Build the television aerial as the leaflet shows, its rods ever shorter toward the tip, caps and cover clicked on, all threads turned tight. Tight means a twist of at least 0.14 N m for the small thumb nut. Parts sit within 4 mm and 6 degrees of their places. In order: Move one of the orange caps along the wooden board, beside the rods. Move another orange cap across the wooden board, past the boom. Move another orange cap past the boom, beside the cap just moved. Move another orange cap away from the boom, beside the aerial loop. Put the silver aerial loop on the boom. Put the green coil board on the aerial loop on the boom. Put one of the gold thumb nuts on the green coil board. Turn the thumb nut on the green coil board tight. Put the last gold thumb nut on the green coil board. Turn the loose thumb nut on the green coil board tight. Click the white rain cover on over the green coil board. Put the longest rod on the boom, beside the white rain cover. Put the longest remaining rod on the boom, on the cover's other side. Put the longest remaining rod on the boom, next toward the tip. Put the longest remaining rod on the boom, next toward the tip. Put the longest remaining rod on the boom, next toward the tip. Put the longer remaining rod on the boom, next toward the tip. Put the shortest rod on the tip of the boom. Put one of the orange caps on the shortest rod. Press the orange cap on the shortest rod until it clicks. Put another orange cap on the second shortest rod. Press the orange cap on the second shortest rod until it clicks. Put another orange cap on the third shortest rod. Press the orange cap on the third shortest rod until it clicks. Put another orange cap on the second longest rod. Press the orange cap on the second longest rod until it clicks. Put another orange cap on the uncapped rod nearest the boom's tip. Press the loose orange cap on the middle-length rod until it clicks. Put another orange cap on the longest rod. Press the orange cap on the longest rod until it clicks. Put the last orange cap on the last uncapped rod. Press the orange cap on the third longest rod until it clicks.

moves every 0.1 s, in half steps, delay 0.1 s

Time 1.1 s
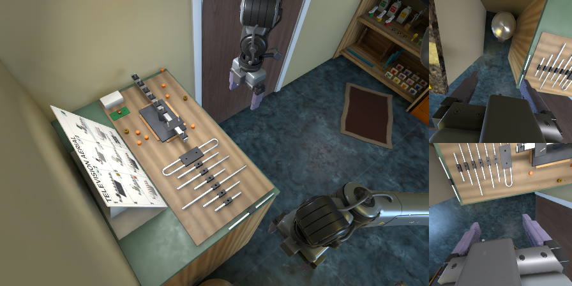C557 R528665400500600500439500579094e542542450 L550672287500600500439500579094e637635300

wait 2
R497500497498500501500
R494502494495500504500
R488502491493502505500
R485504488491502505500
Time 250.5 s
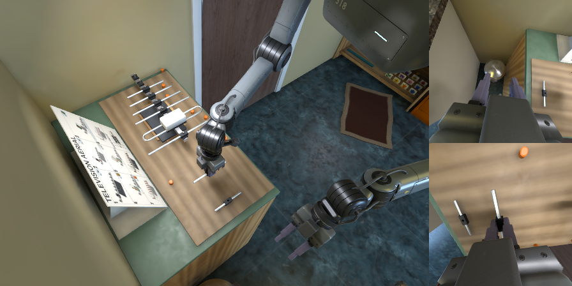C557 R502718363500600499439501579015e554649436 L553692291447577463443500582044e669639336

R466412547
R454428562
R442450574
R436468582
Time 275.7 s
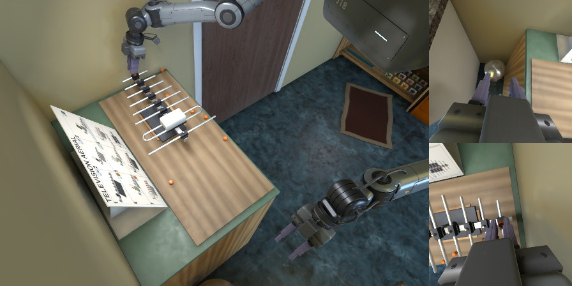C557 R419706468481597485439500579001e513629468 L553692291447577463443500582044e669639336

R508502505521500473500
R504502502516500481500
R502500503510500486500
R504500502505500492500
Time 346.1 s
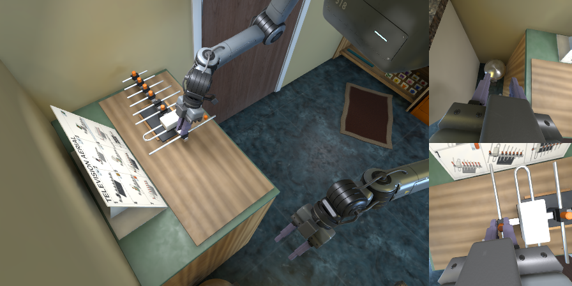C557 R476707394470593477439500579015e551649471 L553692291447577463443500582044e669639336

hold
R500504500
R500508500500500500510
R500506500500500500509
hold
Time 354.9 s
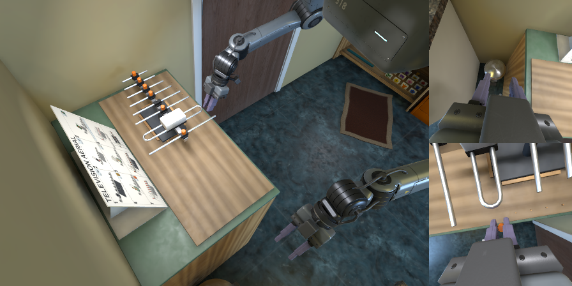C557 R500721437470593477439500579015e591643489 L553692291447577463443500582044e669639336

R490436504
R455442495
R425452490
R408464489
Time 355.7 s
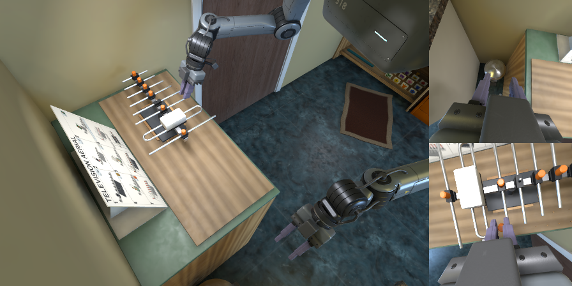C557 R470703435471593477439500579015e562650477 L553692291447577463443500582044e669639336

R401484488
R407490490
R417500491
R447512495
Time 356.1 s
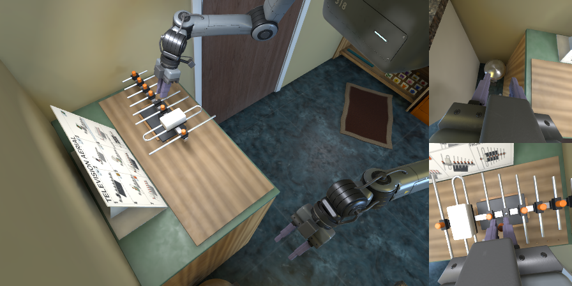C557 R449701432471593477439500579015e543646472 L553692291447577463443500582044e669639336

R476520499
R494516499
hold
R500500500
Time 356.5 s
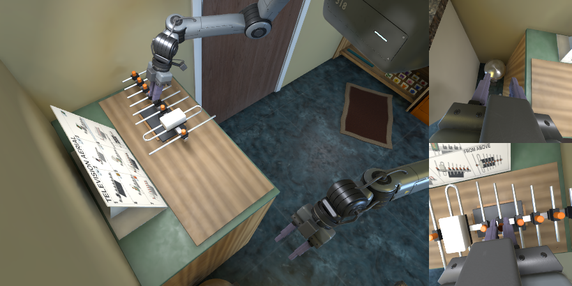C557 R446704432471593477439500579015e540645473 L553692291447577463443500582044e669639336

hold
hold
hold
R500508500
R500514500
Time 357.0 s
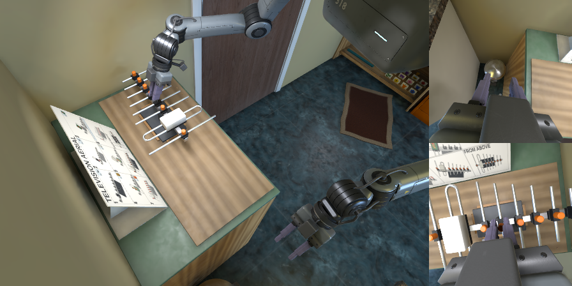C557 R446705432471593477439500579015e540645473 L553692291447577463443500582044e669639336

R500516500
R500514500
hold
hold
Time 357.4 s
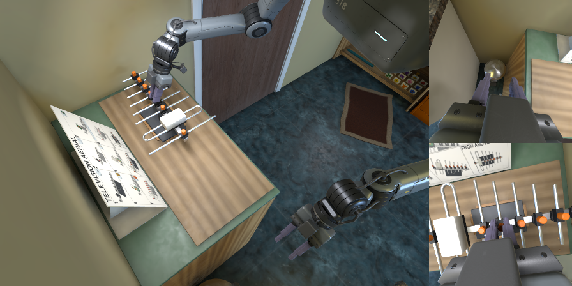C557 R446707432471593477439500579015e540645474 L553692291447577463443500582044e669639336

hold
R500504500
R500508500500500500510
R500506500500500500509
hold
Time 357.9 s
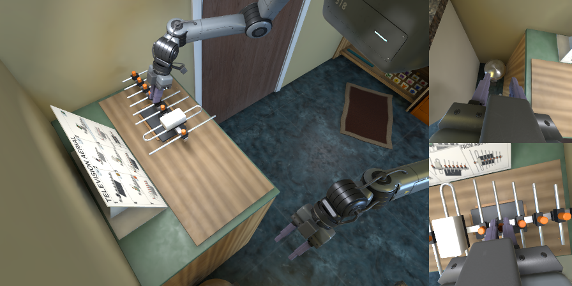C557 R446708432471593477439500579015e540645474 L553692291447577463443500582044e669639336

hold
hold
hold
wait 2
R500486500
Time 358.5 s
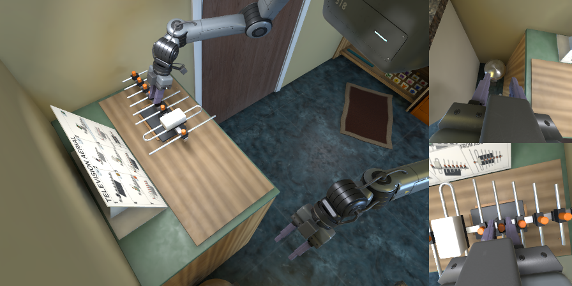C557 R446708432471593477439500579024e540645474 L553692291447577463443500582044e669639336

R500474500
R500478500504500495500
R503490501508500490500
R504500502514500482500
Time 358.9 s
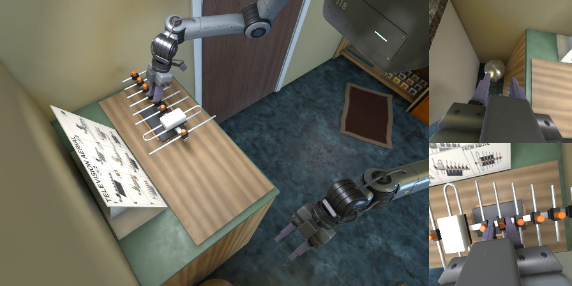C557 R446704432474594480439500579024e538645471 L553692291447577463443500582044e669639336

R505504504519500474476
R502504503521500473500
R505504504521500473500
R505504504517500478500e460480454
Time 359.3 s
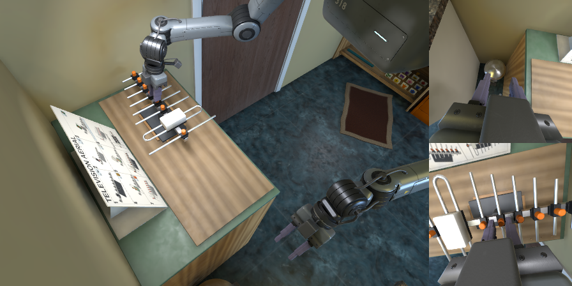C557 R447705433490599493439500579020e529642464 L553692291447577463443500582044e669639336

R503502501512500485500
hold
hold
R501504502
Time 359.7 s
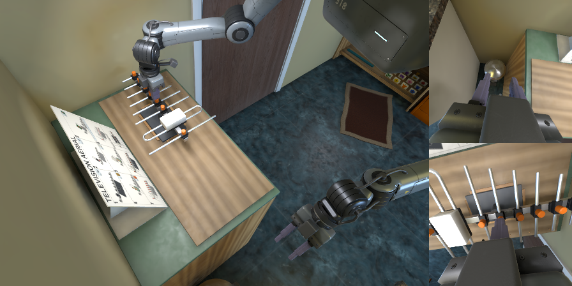C557 R448706433499600500439500579000e523639457 L553692291447577463443500582044e669639336

R500508500e504502500
R500510500e504502500
R500510500500500500500e502500503
hold
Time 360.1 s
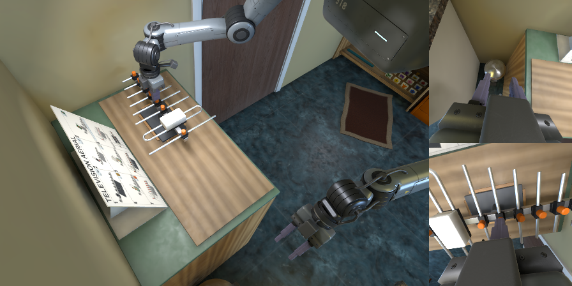C557 R448707433500600500439500579000e524639458 L553692291447577463443500582044e669639336

hold
R503506501500500500500
hold
hold
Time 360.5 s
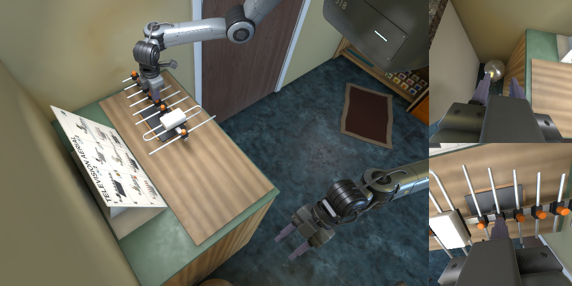C557 R448707433500600500439500579000e524639457 L553692291447577463443500582044e669639336

R501512502
R501516502
R503522501
R503526501
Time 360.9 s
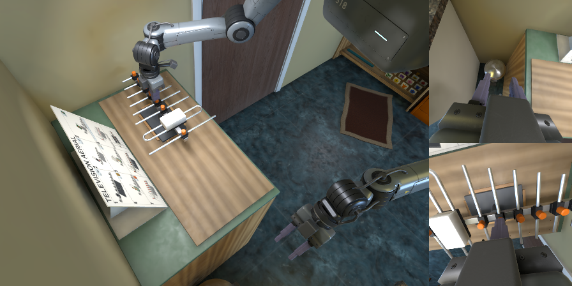C557 R448707433500600500439500579000e523639458 L553692291447577463443500582044e669639336

hold
hold
R503520501
R503514501
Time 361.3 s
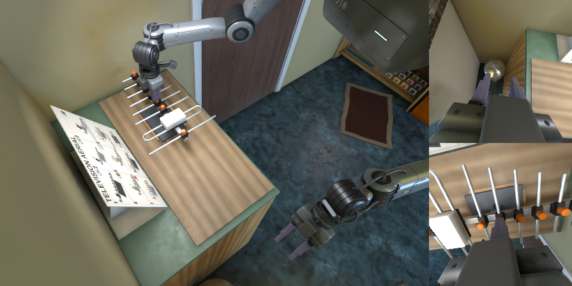C557 R448707433501600500439500579000e523639457 L553692291447577463443500582044e669639336

R501510502
R501504502
hold
hold
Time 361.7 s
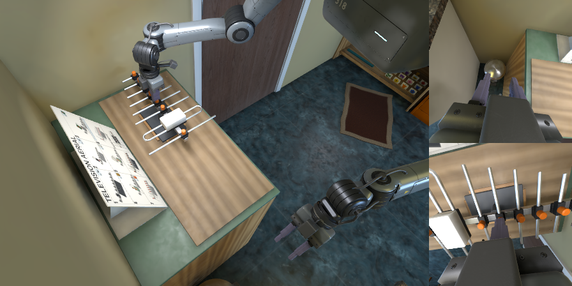C557 R448707433500600500439500579000e523639457 L553692291447577463443500582044e669639336

hold
Re515510493
R500504500e526516484
Re530518484
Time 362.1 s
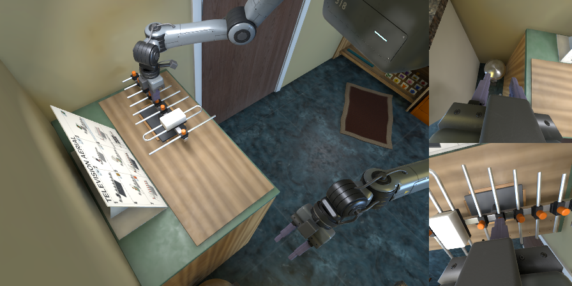C557 R448707433500600500439500579000e526641455 L553692291447577463443500582044e669639336

Re529516487
Re528514488
Re524512490
Re523510491
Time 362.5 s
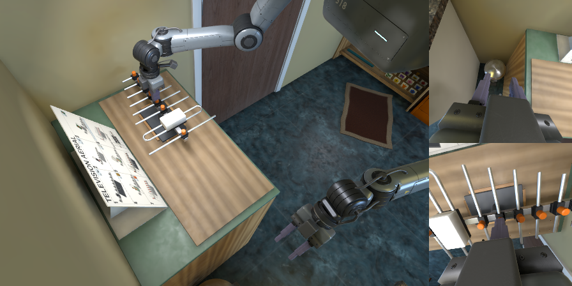C557 R448707433500600500439500579000e532644452 L553692291447577463443500582044e669639336

Re521510492
hold
Re515506493
hold
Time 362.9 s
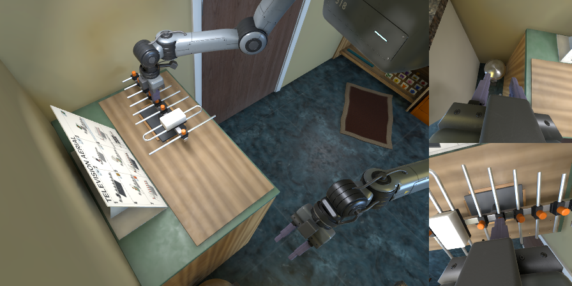C557 R448707433500600500439500579000e535645450 L553692291447577463443500582044e669639336

R501500502e512506493
R503486501
R507464503
R518438517
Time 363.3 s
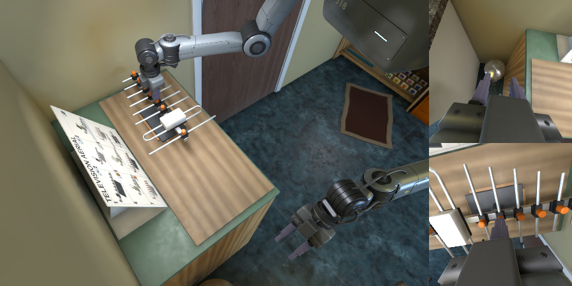C557 R448703433500600500439500579000e538646449 L553692291447577463443500582044e669639336

R530428526
R525456517
Re506502510
hold
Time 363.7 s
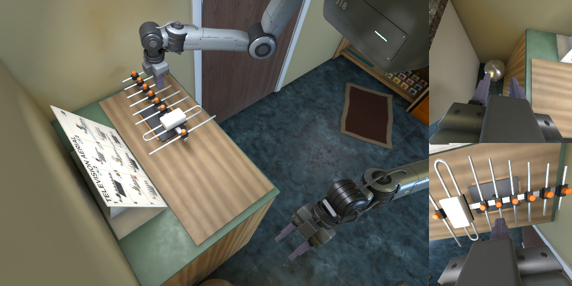C557 R453694437500600500439500579000e542648450 L553692291447577463443500582044e669639336

R498500501e496498512
Re493498511
R510488508500500500540
R532460525500500500540
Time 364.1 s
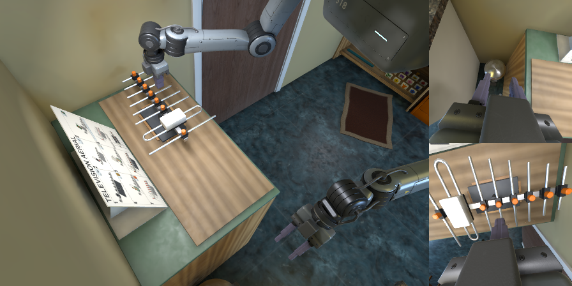C557 R453692438500600500439500579000e542648452 L553692291447577463443500582044e669639336

R545446535500500500540e531510535
R538456531500500500540e522506536
R523472519502500499540e511504526
R511488507501500497540e503502512
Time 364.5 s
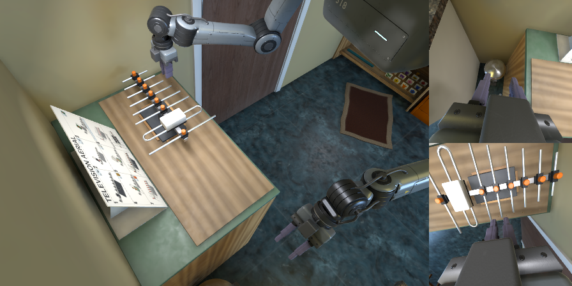C557 R461683444499600500439500579029e547650459 L553692291447577463443500582044e669639336

R504498502499500498540
R498500501500500500540
R500500500500500500536
R500500500
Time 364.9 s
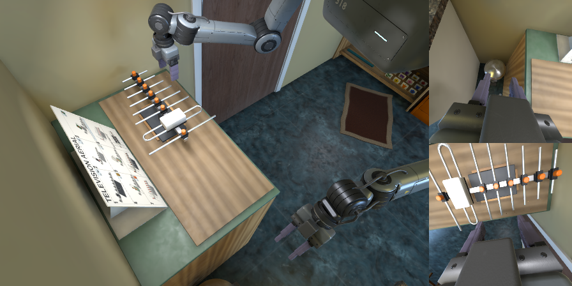C557 R462683444500600500439500579087e547650459 L553692291447577463443500582044e669639336

hold
hold
hold
hold
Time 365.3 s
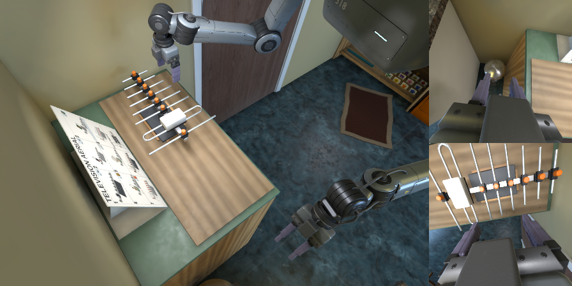C557 R462683444500600500439500579094e547650459 L553692291447577463443500582044e669639336

hold
hold
hold
hold
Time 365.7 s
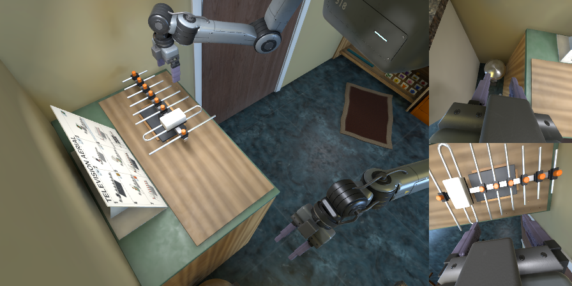C557 R462683444500600500439500579094e547650459 L553692291447577463443500582044e669639336

done
